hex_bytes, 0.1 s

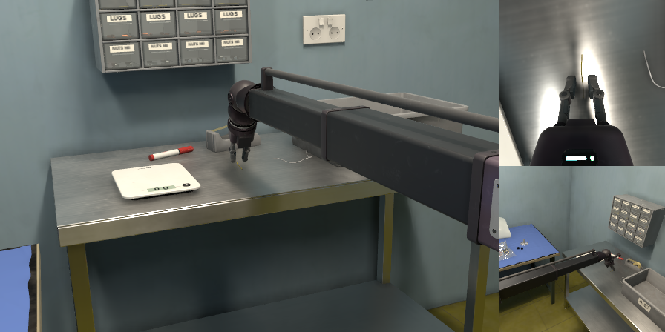R -38 365 1361, -11 86 50, 98 0 22, 18. Camera 1170, -1 28 96, 100 3 0

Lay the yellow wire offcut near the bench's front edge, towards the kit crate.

7FA7F580C800800800BED
